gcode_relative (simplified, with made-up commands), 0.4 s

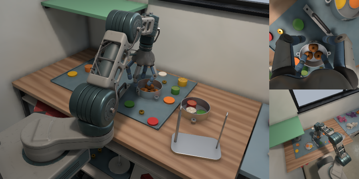R 595 -16 96, -11 8 -99, 97 21 -9, 80, tips 0 -49 157, 49 0 157, 0 50 157, -50 0 157. Base. Camera -223 -524 667, 70 46 -55, 56 -83 2

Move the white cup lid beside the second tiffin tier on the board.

G91 G1 X65.0 Y-0.6 Z3.2 A1.6 B-15.0 C-16.2 S86.2
